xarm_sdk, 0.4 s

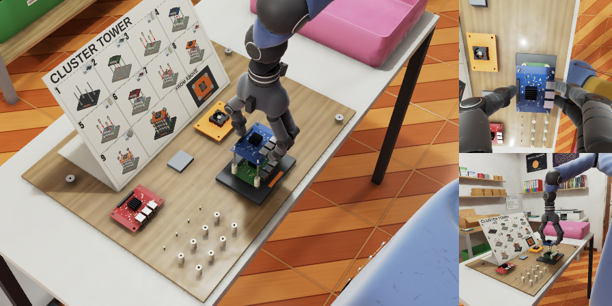R 546 -47 125, -1 2 -100, -95 -33 0, 69, tips 0 -47 176, 15 44 178, -15 44 178. Camera -79 463 1088, 51 -35 -78, -57 -82 0
arm.set_servo_cartesian([546.2, -47.3, 124.9, 179.9, 0.9, -70.9])
arm.set_gripper_position(383)
arm.move_thumb(0.0, -46.8, 176.2)
arm.move_index(15.2, 44.3, 178.4)
arm.move_middle(-15.2, 44.4, 178.2)

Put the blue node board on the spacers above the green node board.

arm.set_servo_cartesian([546.3, -47.7, 106.3, 180.0, 0.9, -71.0])
arm.set_gripper_position(299)
arm.move_thumb(0.0, -39.9, 175.4)
arm.move_index(15.2, 39.1, 177.9)
arm.move_middle(-15.2, 39.3, 177.7)
